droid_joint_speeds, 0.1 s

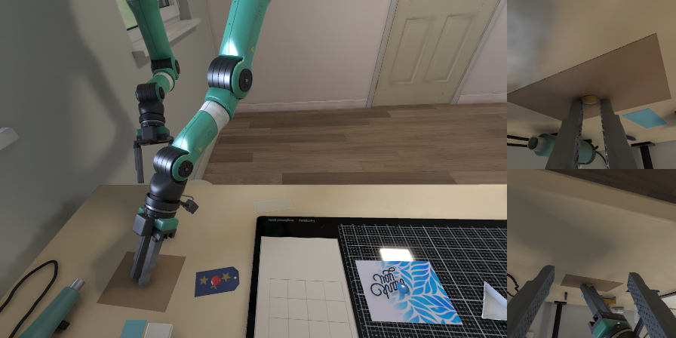R joints -28 -15 111 0 -50 0, 328 -28 65, 64 34 -69, -46 89 0, 80. L joints -11 30 43 0 -30 -1, 551 94 15, 67 -13 -73, 19 98 0, 18. Torso joints 374. Base. Camera 660 436 473, -69 -34 -64, -38 92 -8

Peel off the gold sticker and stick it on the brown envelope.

[0.01, 0.00, 0.00, 0.00, 0.00, -0.01, 0.01, 0.00, -0.01, 0.01, 0.00, 0.01, 0.00, 0.58, 0.000, 0.000, 0.000, 0.00]
